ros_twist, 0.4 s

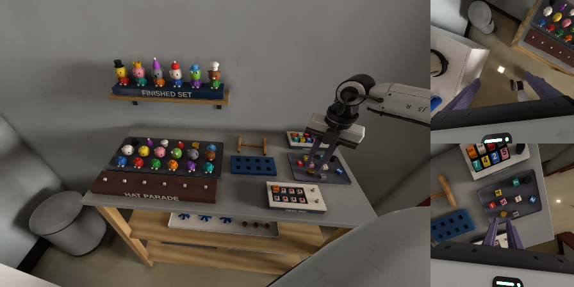R 337 -515 66, 0 0 -100, -88 -47 0, 23. L 508 302 311, 0 0 -100, 0 -100 0, 128. Base. Head -29 42. Camera 143 -40 517, 65 -36 -67, -48 -88 0

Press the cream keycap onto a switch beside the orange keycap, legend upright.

right_twist: {linear: {x: -0.004, y: -0.182, z: -0.049}, angular: {x: 0.00, y: 0.01, z: 1.30}}
right_gripper: {position: 0.023}
left_twist: {linear: {x: 0.000, y: 0.000, z: 0.000}, angular: {x: 0.00, y: 0.00, z: 0.00}}
left_gripper: {position: 0.128}
cmd_vel: {linear: {x: 0.000, y: 0.000}, angular: {z: 0.000}}
head: {pan: 0.00, tilt: 0.00}
